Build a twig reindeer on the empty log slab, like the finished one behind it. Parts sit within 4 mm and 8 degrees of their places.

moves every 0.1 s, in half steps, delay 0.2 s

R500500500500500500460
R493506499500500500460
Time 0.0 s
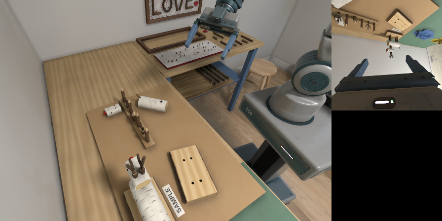C547 R532569375455559433584503446110e616485368

R480518499502498501460
R464536496506484502460
R451552496513466503460
R443562497519452505460
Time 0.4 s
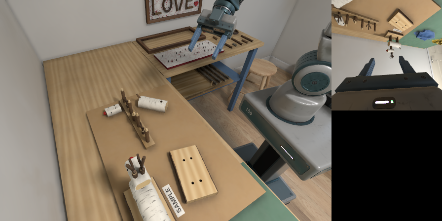C547 R527574374459560432588505452049e611485371

R442564498521444509488
R444562498523440514500
R448560501524440515500
R449558502526442516500
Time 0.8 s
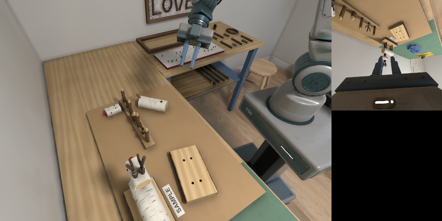C547 R516587374483569430598517492022e590491381

R451556503527444520500
R452554504531446523500
R452554507532450527500
R452552507537454531500
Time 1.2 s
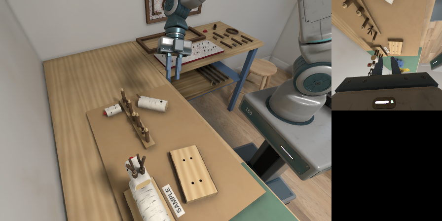C547 R507598374497579439592526530022e575498384

R451548509540458533500
R451544509540464536500
R453542510542468537500
R454540511545470540500
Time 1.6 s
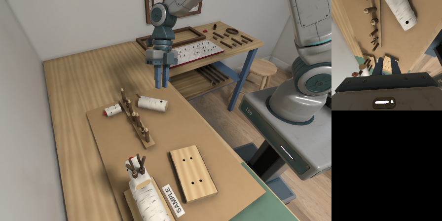C547 R495609376491593464567532567022e569501381

R454536511546474541500
R454534511548478542500
R454534511547480544500
R454534511547482544500
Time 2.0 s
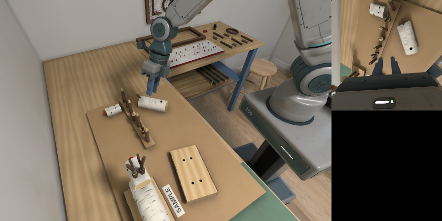C547 R487616378472595489547524585022e569500374

R456532513547486544500
R457528511542490540500
R461528509536494535500
R467528512525498523500
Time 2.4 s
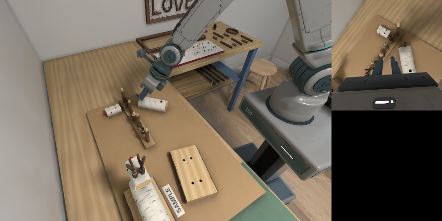C547 R477622380444582512531507595022e563504363

R471526510
R481518507
hold
hold
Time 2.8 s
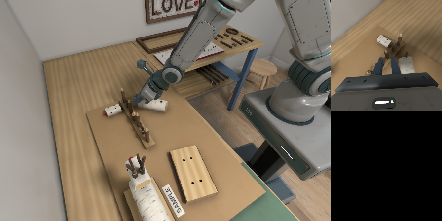C547 R471627382436574520530499596022e556510356

R500500500
hold
R494508501
R486520501500498503500
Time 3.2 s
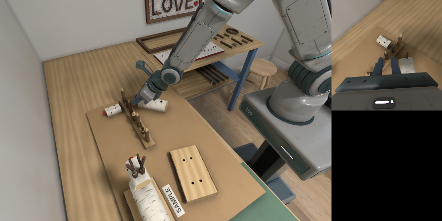C547 R471628382436574520530500595022e556510356

R475532505
R470538509
R470534509
R476528506
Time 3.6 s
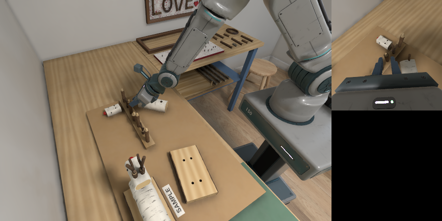C547 R467633383435574520529500596022e551515358

R485518506
hold
hold
hold
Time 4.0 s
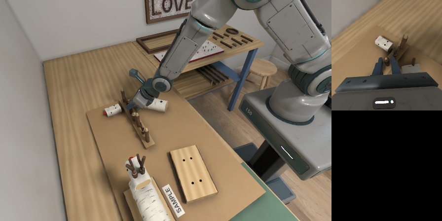C547 R463637384435574520529500596022e547519359

hold
R500500500500500500478
hold
hold
hold
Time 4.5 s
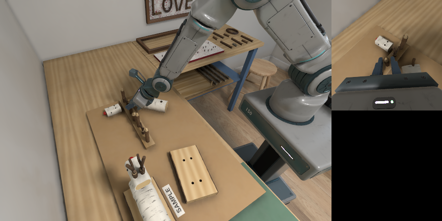C547 R463637384435574520529500596014e547519359

hold
hold
R500488500
R501472498
R507452495
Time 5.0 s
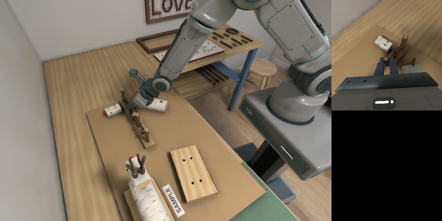C547 R463637384435574520529500596014e547519359

R518442491500498500500
R541434479500494500500
R567436467500490500500
R585446451500486500500
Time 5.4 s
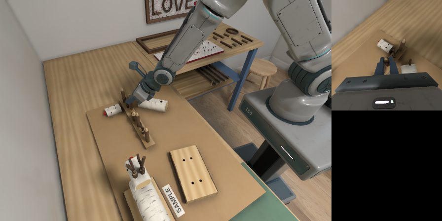C547 R467626382435573519527500596014e556510358

R588458441500484500500
R589470433498484499500
R588478428500484497500
R585486422501482498500
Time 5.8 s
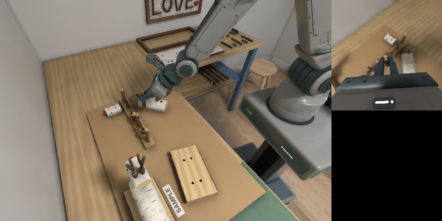C547 R485616370433573511517500599014e572498357

R580492416500482500500
R576498412500482500500
R573502409498482499500
R566508404498480499500
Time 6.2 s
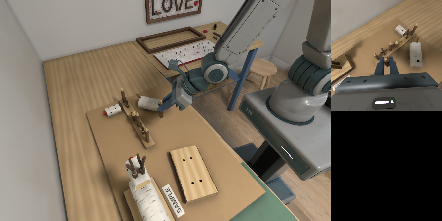C547 R503614351432574502503500600014e584493352

R560512402500482500500
R554518397500482500500
R550522396500482500500
R543530395500484500500
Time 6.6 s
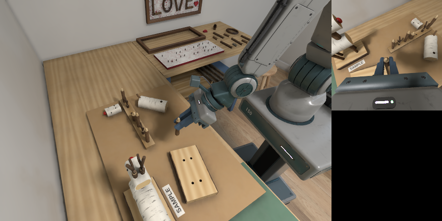C547 R516616330433574493490500600014e589492346

R537534396500486500500
R529540402498488499500
R522544417498490499500
R512542445500494500500
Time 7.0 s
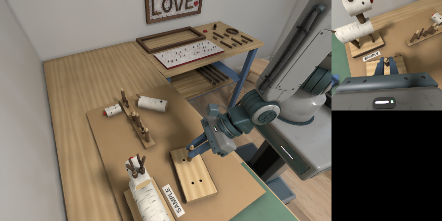C547 R522623312434574488482500598014e587496334

R506534468
R502518486
hold
hold
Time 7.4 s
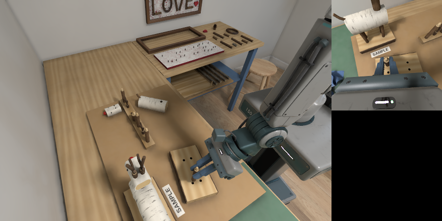C547 R524630304434574486479500598014e583501325

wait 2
R499502502
R500506500
R500508500
R500508500
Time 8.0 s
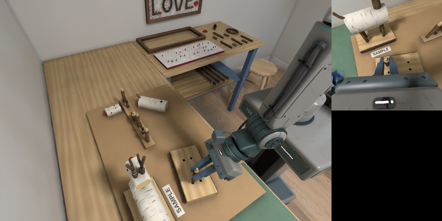C547 R524630304434574486479500598014e582502325

R500510500
R500512500
R500512500
R500510500
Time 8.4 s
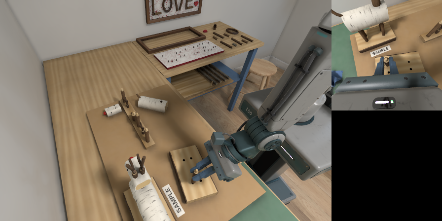C547 R524633303434574486479500598014e581503324

R500512500
R500512500
R500508500
hold
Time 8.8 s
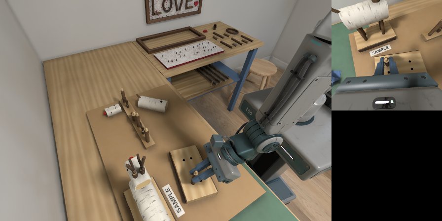C547 R524635303434574486479500598014e579505322

R500502500
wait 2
R500502500501500498510
R500502500501500498509
hold
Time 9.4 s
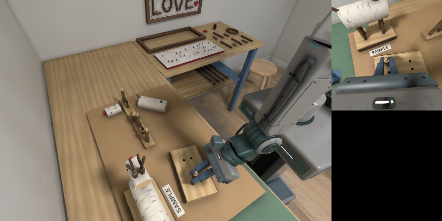C547 R524635303434574486479499598023e579505322

R499500502
hold
hold
hold
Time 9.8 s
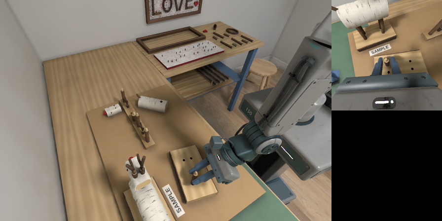C547 R524635304434574486479499598023e579505322

hold
R504482501499500502500
R507462501
R512446502
R510442503
R505444509
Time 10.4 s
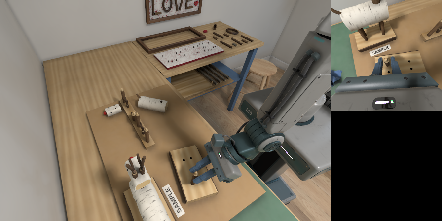C547 R525630304434574486479500598023e584500326

R496452517500504500500
R474468538499514502500
R453486557500524503500
R438500571500532503500
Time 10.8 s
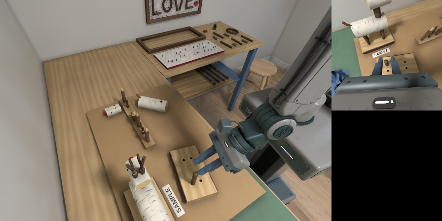C547 R525620306433574487481500598023e592494333

R436508574499536504500
R437514575499540504500
R439518574502542504500
R437520570502540504500
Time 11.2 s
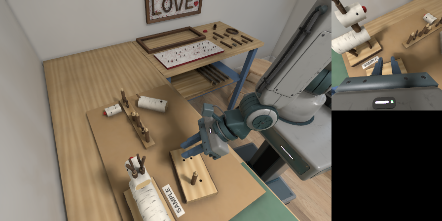C547 R513620321430572502504500600023e586497332

R437524570502538504500
R435530569502536504500
R438532563502530504500
R450530544500516503500
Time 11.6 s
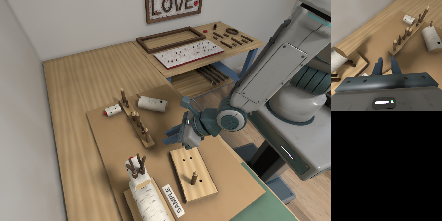C547 R500624335432570523532500595023e576505325

R465524526
R484514510
R496504502500500500500
hold
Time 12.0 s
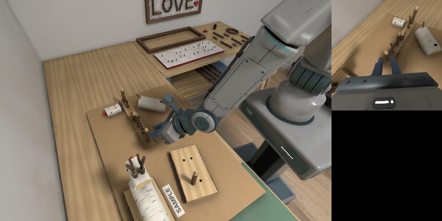C547 R491630344434569530541500591023e568510324

R500498500
R497502500
R492508504
R485516506
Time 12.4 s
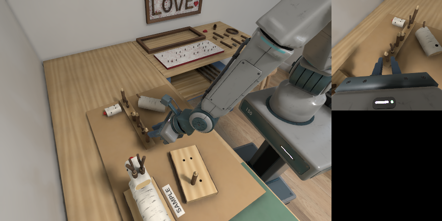C547 R490630344434569530541500591023e568511324

R478522511
R474526512
R478522511
R485516508
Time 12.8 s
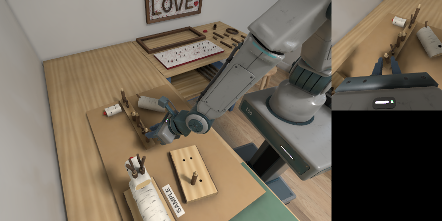C547 R487634345434569530541500591023e564514324

R493508502
hold
R500500500
hold
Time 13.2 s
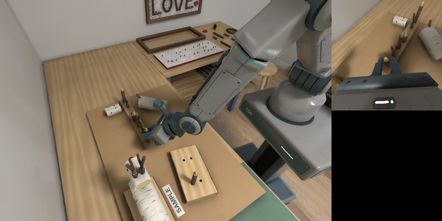C547 R484637346434569530541500591023e561516325

R499500502500500500478
hold
R500500500
hold
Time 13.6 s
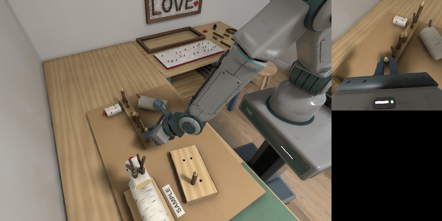C547 R484637346434569530541500591013e561516325

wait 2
R500488500
R501476498
R505462497
R512454492
R532454480500494500500
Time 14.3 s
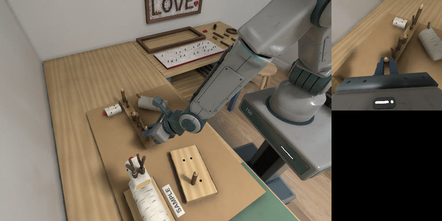C547 R485633346434569530541500591013e564514325

R555460465500488500500
R575472453500482500500
R584480445500480500500
R591490440501480498500
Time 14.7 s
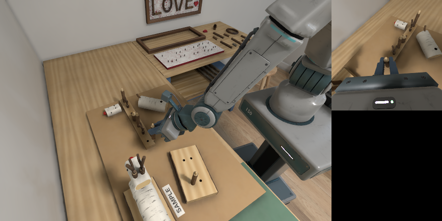C547 R495624340432569525534500594013e575505327

R590500442501480498500
R579514449500484500500
R563524459500488500500
R540530474
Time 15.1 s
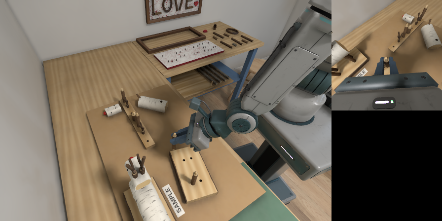C547 R513624328429569515521500598013e584500326

R519530487
R505520497
hold
hold
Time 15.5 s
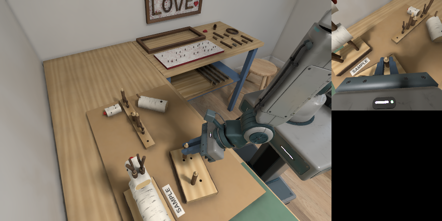C547 R518630324429569514519500598013e582503322

hold
R499504502500498500500
R499506502
R500508500
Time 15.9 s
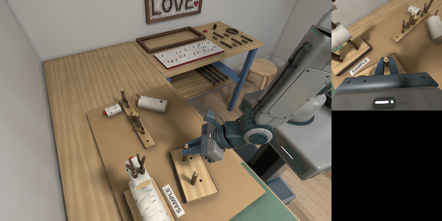C547 R518630324429569513518500598013e582504322

R500508500
R500510500
R500510500
R500512500
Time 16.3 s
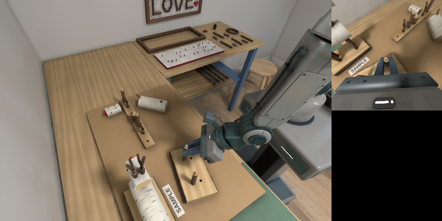C547 R518632324429569513518500598013e580505321

R500512500
R500512500501500498500
R500510500
R500508500
